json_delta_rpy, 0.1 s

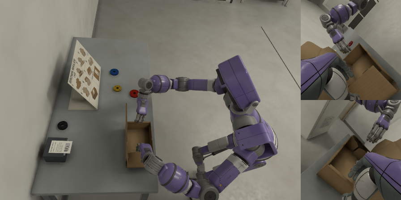R 594 -126 886, 21 1 -98, -4 100 0, 41, tips 15 19 124, 21 75 125, 4 75 126, -12 75 121. L 585 152 924, 24 -12 -96, -5 99 -14, 43, tips 15 -18 124, 21 -76 126, 4 -76 125, -13 -77 121. Base. Camera 684 690 2054, -11 -63 -77, -99 4 11

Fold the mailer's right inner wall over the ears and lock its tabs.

{"right": {"position": {"x": 0.6, "y": -0.9, "z": -7.1}}, "left": {"position": {"x": -3.8, "y": 11.4, "z": -2.0}, "rotation": {"roll": -6.5, "pitch": -1.8, "yaw": 0.7}, "grip": 0.45}}
